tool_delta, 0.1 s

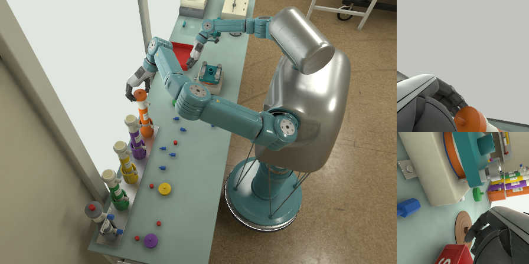R -22 1217 1252, -49 86 10, -19 0 -98, 28, tips 18 16 107, 16 74 108, 6 44 74. L -209 970 823, 0 100 0, 82 0 57, 45, tips 15 -16 124, 21 -76 125, 4 -76 125. Base. Camera 1254, 2 83 55, 100 -3 0

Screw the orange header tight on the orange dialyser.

R503498506499501500504t502495500i500500500m500500500 L501500501500500551485t501476495i499515497m500509498 B500500500
